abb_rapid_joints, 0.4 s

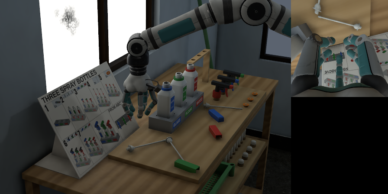R joints -23 57 58 0 65 4, 705 272 148, -1 -1 -100, 94 33 -1, 44, tips 0 -30 147, 28 -9 146, 17 24 146, -18 24 147, -29 -9 146. Torso joints 674. Base. Camera -51 1645 882, 43 -81 -40, -88 -47 1
MoveAbsJ [-22.9,57.1,58.2,-0.4,65.1,3.7], vmax, fine, tool0;
g_MoveTo 43.7;
Set_thumb [0.0,-30.4,146.7];
Set_index [28.2,-9.1,146.3];
Set_middle [17.0,23.9,146.2];
Set_ring [-17.6,24.0,146.5];
Set_little [-28.5,-9.4,146.3];
Set_torso [673.6];
Set_base [0.0,0.0,0.0];

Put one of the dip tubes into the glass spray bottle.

MoveAbsJ [-28.2,68.5,47.3,0.2,64.2,3.9], vmax, fine, tool0;
g_MoveTo 43.9;
Set_thumb [0.0,-30.6,146.5];
Set_index [27.8,-9.0,145.7];
Set_middle [16.9,23.4,146.3];
Set_ring [-17.8,24.0,146.2];
Set_little [-28.7,-9.5,146.3];
Set_base [-0.1,-0.1,0.0];
